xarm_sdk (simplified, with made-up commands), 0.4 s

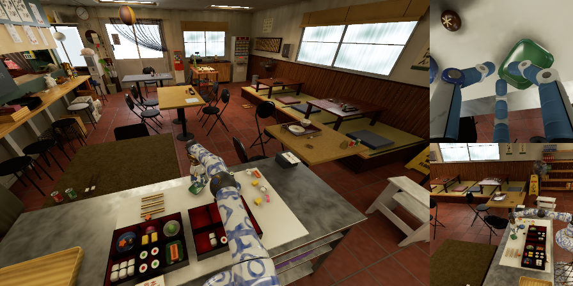R 683 -20 873, -13 -11 -99, 78 60 -17, 22, tips 0 -19 147, 16 9 146, -16 9 147. Base. Camera 24 122 1598, 79 -27 -55, -32 -95 0
arm.set_servo_cartesian([682.7, -19.8, 872.8, -170.1, 0.3, 127.7])
arm.set_gripper_position(129)
arm.move_thumb(0.0, -18.7, 146.8)
arm.move_index(16.2, 9.4, 146.5)
arm.move_middle(-16.4, 9.4, 146.6)
base.move(0.0, 0.0, 0.0)

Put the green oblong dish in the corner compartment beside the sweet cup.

arm.set_servo_cartesian([679.6, -6.4, 833.9, -170.3, 0.6, 126.7])
arm.set_gripper_position(132)
arm.move_index(16.5, 9.6, 146.6)
arm.move_middle(-16.0, 9.2, 146.6)
base.move(0.0, 0.1, 0.0)
